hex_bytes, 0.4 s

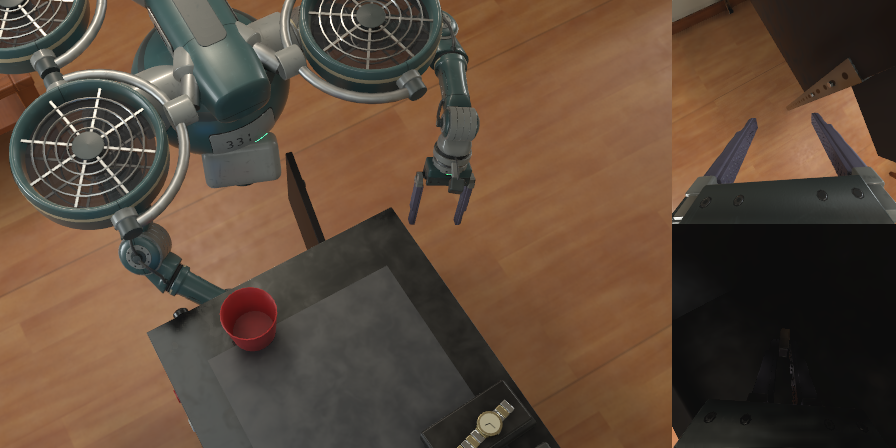R 32 1718 431, 72 64 -27, -35 0 -94, 15. L 228 1560 690, -9 91 -39, -99 -13 -6, 80. Camera 1734, 2 92 40, 100 -2 0

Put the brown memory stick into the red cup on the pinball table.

7976FE5AB77B7E28ADFCB800800800800800800000
